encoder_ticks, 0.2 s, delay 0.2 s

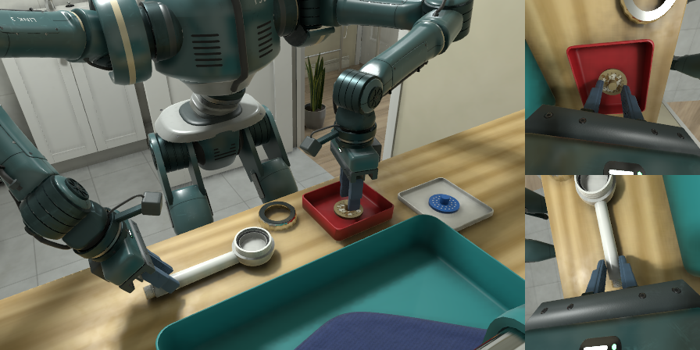R joints -56 126 25 97 147 -47 90, 445 -281 29, 0 50 -86, 100 0 0, 24. L joints 92 27 -101 102 -90 80 148, 431 75 37, 0 1 -100, -96 29 0, 32. Torso joints 316. Base. Camera 921 -331 511, -75 35 -56, 45 89 -5
1410,3479,2336,3155,3720,1518,3076,24,3100,2356,895,3210,1021,2958,3731,32,316,0,0,2048

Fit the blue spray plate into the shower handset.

1414,3479,2335,3157,3719,1516,3078,1,3150,2420,918,3205,1077,3001,3655,45,314,0,0,2048
